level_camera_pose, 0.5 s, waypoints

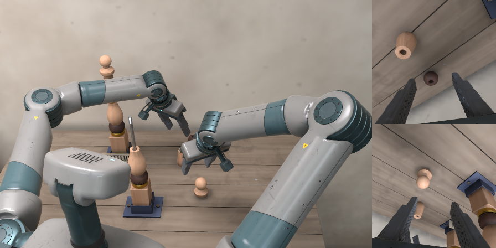R -19 897 1033, -21 87 46, -91 0 -41, 63. L -81 971 1325, 24 92 32, -81 0 59, 68. Base. Camera 1075, -3 58 81, 100 5 0
R495724508479587546409500459063 L480743581524592532419500559068 B500500500

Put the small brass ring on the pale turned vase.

R528732521481587546408500461063 L489753589534587537426500567068
